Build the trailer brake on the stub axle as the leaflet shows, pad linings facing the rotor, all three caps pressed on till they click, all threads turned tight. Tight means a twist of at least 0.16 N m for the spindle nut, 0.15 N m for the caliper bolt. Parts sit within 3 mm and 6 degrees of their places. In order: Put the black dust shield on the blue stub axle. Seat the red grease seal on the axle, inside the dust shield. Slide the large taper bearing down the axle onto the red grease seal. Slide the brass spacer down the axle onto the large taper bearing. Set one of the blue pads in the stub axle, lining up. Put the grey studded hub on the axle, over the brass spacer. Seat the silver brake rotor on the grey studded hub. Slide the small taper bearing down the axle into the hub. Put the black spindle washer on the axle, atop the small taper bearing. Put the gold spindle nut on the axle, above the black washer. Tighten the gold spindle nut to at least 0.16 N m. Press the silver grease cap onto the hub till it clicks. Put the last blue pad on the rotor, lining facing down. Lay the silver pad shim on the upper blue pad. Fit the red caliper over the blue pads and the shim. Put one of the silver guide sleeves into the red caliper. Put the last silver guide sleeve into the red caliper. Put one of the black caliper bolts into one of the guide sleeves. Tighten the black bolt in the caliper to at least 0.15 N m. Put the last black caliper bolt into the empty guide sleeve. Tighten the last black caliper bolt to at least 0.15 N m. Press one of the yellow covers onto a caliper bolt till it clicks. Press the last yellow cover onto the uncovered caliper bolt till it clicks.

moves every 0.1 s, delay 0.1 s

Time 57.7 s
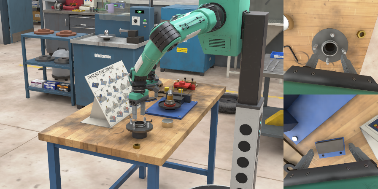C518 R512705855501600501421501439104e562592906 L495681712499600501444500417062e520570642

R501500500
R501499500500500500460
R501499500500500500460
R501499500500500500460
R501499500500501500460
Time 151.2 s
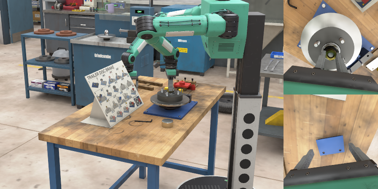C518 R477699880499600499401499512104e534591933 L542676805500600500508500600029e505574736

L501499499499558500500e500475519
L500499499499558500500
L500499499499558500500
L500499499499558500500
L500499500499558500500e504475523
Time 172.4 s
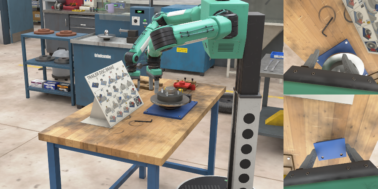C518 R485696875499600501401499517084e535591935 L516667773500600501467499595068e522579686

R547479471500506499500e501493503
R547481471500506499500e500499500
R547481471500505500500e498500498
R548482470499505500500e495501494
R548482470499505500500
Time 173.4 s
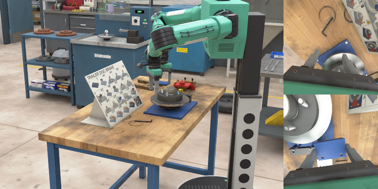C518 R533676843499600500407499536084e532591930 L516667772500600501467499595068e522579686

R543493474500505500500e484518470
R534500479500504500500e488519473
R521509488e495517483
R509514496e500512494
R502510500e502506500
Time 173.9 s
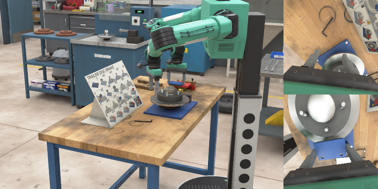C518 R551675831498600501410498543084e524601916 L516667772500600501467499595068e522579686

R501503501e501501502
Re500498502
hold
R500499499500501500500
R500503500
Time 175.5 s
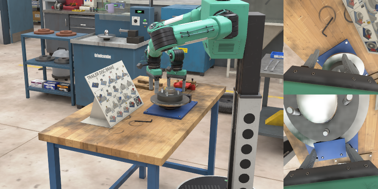C518 R551684831499600500410499544084e526606916 L516667772500600501467499595068e522579686

R501508500
R501505500
R501502500
hold
hold
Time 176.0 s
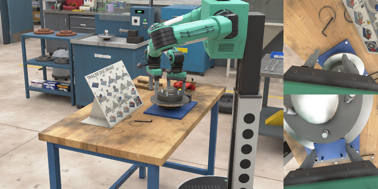C518 R551688831499600500410499544084e527608916 L516667772500600501467499595068e522579686

R501500500500500500515
hold
hold
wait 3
R501495500
R501486500
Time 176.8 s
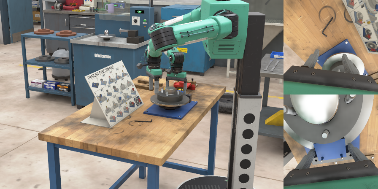C518 R551688831499600500410499544099e527608916 L516667772500600501467499595068e522579686

R500479501e495485502
R498475503
R490478510
R478483521
R468490530
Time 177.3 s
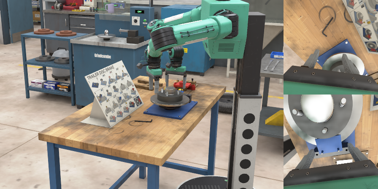C518 R549678832499600500410499544099e526601919 L516667772500600501467499595068e522579686

R463495534
R462499535
R462501535e520479529
R463504534e518483523
R465508532e515489517
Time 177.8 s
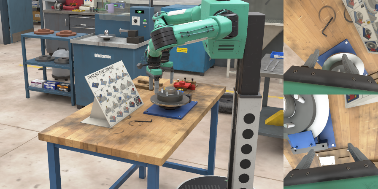C518 R531676850500600500410500544099e536589936 L516667772500600501467499595068e522579686

R472512525
R482514516
R492512508
R498506503
hold
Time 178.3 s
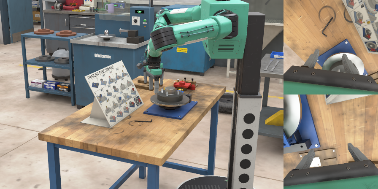C518 R518682861500600500410500543099e542587942 L516667772500600501467499595068e522579686

hold
R501499500
hold
B499500497
B498500488
B495500476
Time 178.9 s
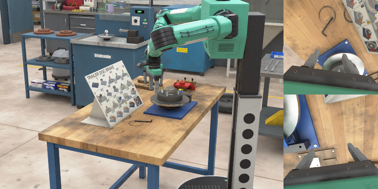C518 R518682862500600500410500544099e542587942 L516667773500600501468499595068e522579686

B492501463
B490501451
L502499501 B488501440
B486501432
B484502427
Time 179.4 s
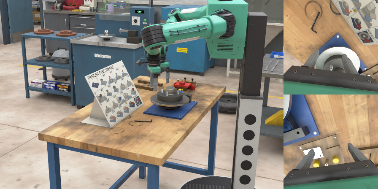C518 R532682876500600500418500557099e567587952 L517667788500600501482499598068e510579702

B484502423
B484502421
B484502422
B485502426
B486502430
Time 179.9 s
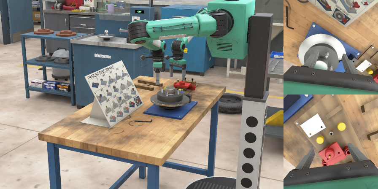C518 R563682897500600500436500577099e618587960 L525667816500600501509499600068e494579735

B487501438
B489501449
B492501460
B495501472
B497500485
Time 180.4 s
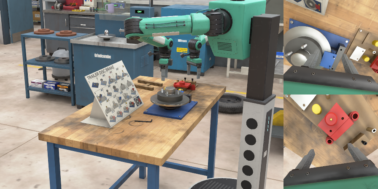C518 R590682906500600500454500589099e657587956 L536667836500600500530500595068e489579763

hold
hold
hold
hold
hold
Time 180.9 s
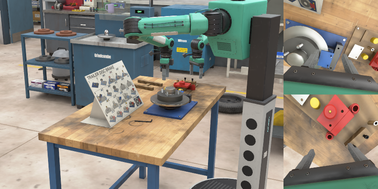C518 R593682907500600500456500590099e662587955 L537667838500600501533499595068e488579766

L506504507500491500534
L512509516500481500500
L516514525500473500500
L519516529500469501500
L521518530500466501500
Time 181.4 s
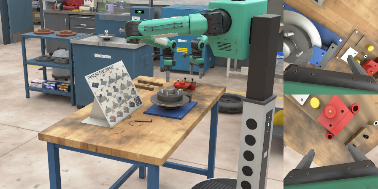C518 R593682907500600500456500590099e662587955 L542671846500600500504500600102e490584774

L521518530501466500500
L520519528501466500500
L519519528501465501500e515524531
L519521528500465501500
L518522527500466500500
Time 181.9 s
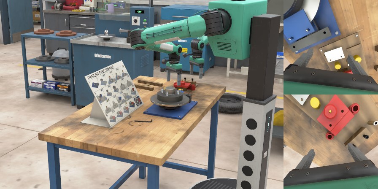C518 R594682907500600500456500590099e662587955 L552682861499600500444499583102e496598791

L516524523501468500500
L513526518501470501500
L508523510501481500500
L503519502500492500500
L500510498
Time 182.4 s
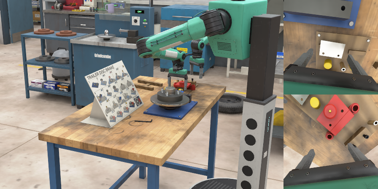C518 R594682907500600500456500590099e662587955 L559694871499600500413499549102e506612801

L500503498
hold
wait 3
L499499498
hold
hold
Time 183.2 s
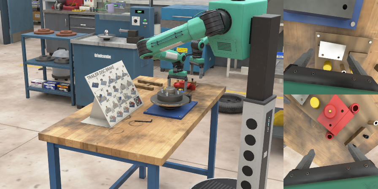C518 R594682907500600500456500590099e662587955 L558696871499600500413499548102e506614801

hold
L499506500501501499500
L497513500502501499500
L498515499
L499513499
L501507499
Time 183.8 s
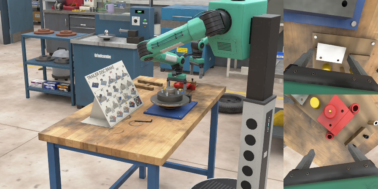C518 R594682907500600500456500590099e662587955 L557701871500600501413499549102e507616800

hold
hold
L500499499500500499460
L500499499500500499460
L499499499500500500460
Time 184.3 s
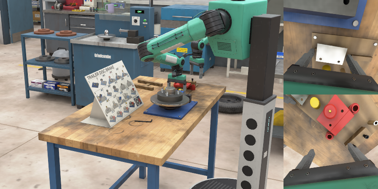C518 R594682907500600500456500590099e662587955 L559703871501600501413501550087e507617800

L494499502501500501490
L494499502501500501490
L494499502501500501490
hold
hold
hold
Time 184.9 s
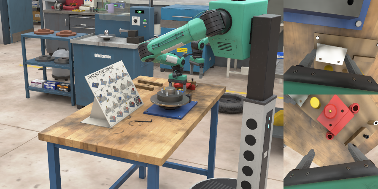C518 R594682907500600500456500590099e661587955 L559703871502600501413501550083e508617799

hold
L493489501501499502500e496491501
L493479498e492486498
L494470486e486482489
L496467472500499501500
L495465463500498501500
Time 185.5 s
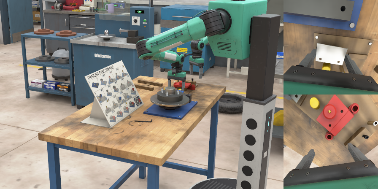C518 R593682907500600500456500590099e661587955 L557696869500600501413500549083e504613798

L494467459500498500500
L493470457500498500500
L492473455500498501500
L493474454500498501500e486481460
L493478454500498500500e489482459
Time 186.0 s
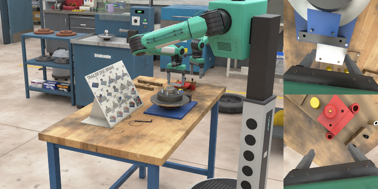C518 R594682907500600500456500590099e662587955 L553679848499600503411498546083e495604779

L494489459499498500500
L495500467
L498510481
L500514493
L500510499
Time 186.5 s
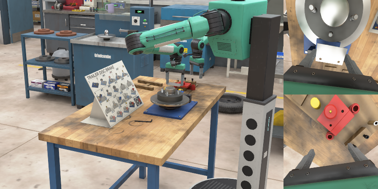C518 R594682907500600500456500590099e662587955 L550675830499600502410498543083e491599762

hold
hold
hold
L507500499
L512501498500500499500
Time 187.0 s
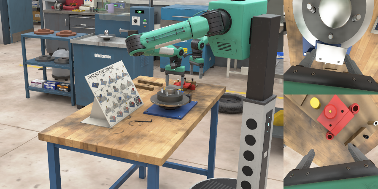C518 R594682907500600500456500590099e662587955 L550678830499600502410498543083e492601762

L510501498
L504500499
hold
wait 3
L501499500
hold
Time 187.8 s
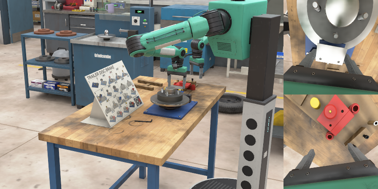C518 R594682907500600500456500590099e662587955 L553679830500600502410499543083e492602763

hold
hold
L500503498501500499500
L499507498
L499509498
L500508498
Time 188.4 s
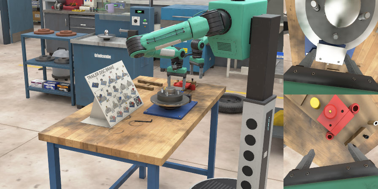C518 R594682907500600500456500590099e662587955 L553681830501600503410500544083e493603762

L500508499
L500508499
L501505499
hold
hold
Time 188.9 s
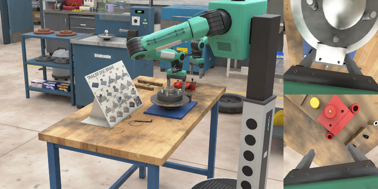C518 R594682907500600500456500590099e662587955 L553685830501600502410500543083e493605762

L501499499500500500515
hold
hold
hold
R499499499500498500512 L500498499
R490496498500490500500 L500490499
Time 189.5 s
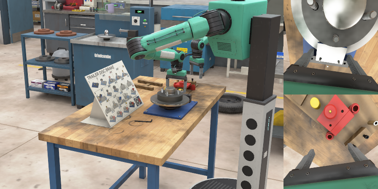C518 R594682907500600500456500590099e662587955 L553684830501600502410500543098e493605762

R479493497500481500500 L499481500
R469490496501473501500 L489476501500502500500e494480496
R465490496501468501500 L476475501500505500500
R463493496500467500500 L462478502500507500500
R466497496500469500500 L452482503500508500500
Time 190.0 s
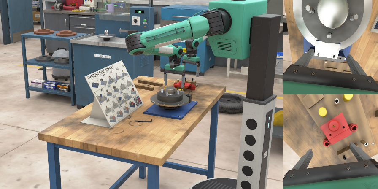C518 R582679906499600501427499568110e650584954 L548676830501600502411500546098e491598760

R479505496500480501500e476498494 L447485504500509500500
R492511498e487503496 L447487504500509500500
R500510500e496506498 L449489504500509500500
L453491504500508500500
L461492503500507501500
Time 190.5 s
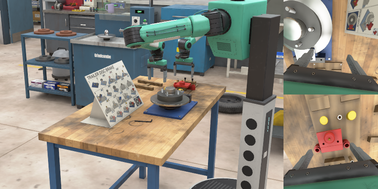C518 R572682905499600500410499543110e640584952 L521669833502600502420500560098e489587749

R502499499500500500500 L473495501500505501500
L486497501
hold
hold
hold
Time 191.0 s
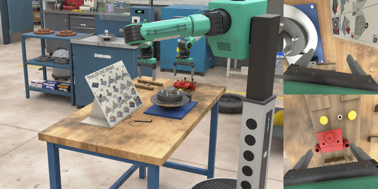C518 R572682905499600500410499543110e640585952 L508666834501600502425500566098e489585747

hold
hold
hold
L502499500
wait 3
R501509500
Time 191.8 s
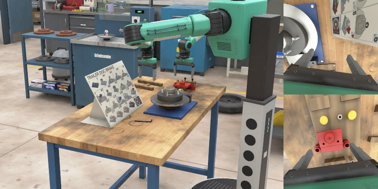C518 R572682905499600500410499543110e640585952 L509666834501600502424499566098e489585747

R501519500501500500500
R501526499
R500527500
R501525500
R501519500
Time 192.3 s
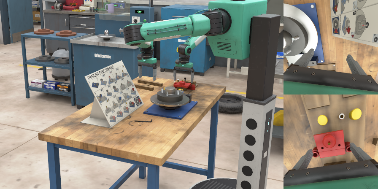C518 R572692905499600501410499543110e638591951 L509666834501600502424499566098e489585747

R502510500
R502503499
hold
R500499499500500500460
R500499500500500500460
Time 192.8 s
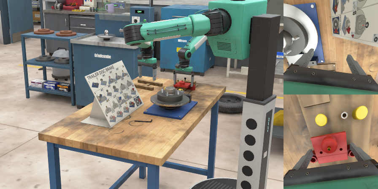C518 R572697905499600501410499543110e638594950 L509666834501600502425499566098e489585747

R501499500500500500460
R501499500500500500490
R501499500500500500490
R501499500500500500490
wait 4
R501489499
R501478497e498487502
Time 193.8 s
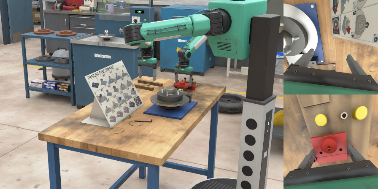C518 R572697905500600501410499543090e638594950 L509666835501600502424499566098e489585747

R497467488 Le499496503
R496461476
R492463462 L501499499
R490471454
R488478448
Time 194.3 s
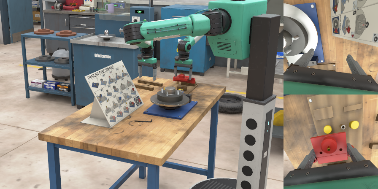C518 R569682894499600501410499543090e634587950 L509666835501600502424499566098e489584747

R487482447e458500479
R488486446e456502475
R488487445e458505473
R489488445e459506470
R489489445500500500500e459507466
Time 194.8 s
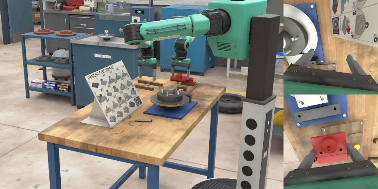C518 R562675866500600501410499543090e613588939 L509667834501600502424500566098e489584747

R489491446e461506464
R488493447e464507463
R490499452e469510463
R492505461e477512469
R496510477e487511480
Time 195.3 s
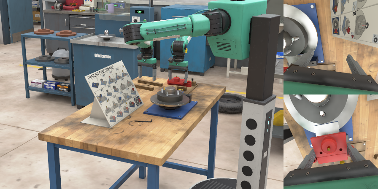C518 R555673839500600501410499543090e593592921 L509667834501600502424499566098e489584747

R500513492e496510491
R502508501e500506497
Re500501499
hold
hold
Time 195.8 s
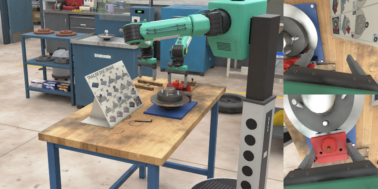C518 R554678835500600501410499543090e590597915 L509667835501600502425499566098e489584748

R501502500
R502507501501499500500
R502508501
R502506500
R502506500
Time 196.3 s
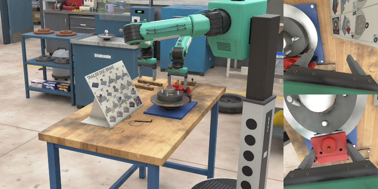C518 R553682835500600502409499542090e590598915 L509667834501600502424499566098e489584748

R502506500
R501503500
hold
hold
hold
R502500500500501500512
